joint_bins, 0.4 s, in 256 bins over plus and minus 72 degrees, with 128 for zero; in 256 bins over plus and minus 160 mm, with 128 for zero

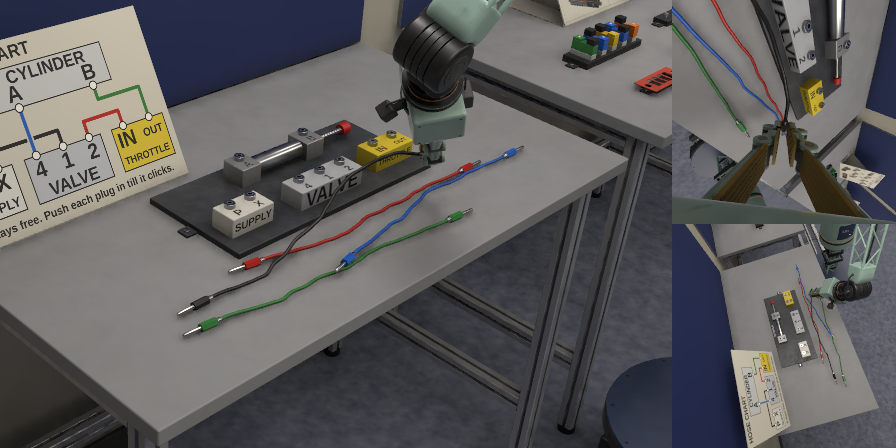R joints 22 49 95 -33 67 37, 619 -423 114, -55 -33 -77, -42 -69 59, 12. Torso joints 155. Camera 1991 543 977, -65 -55 -52, -68 73 8

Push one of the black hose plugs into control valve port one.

123 123 140 98 112 183 0 128
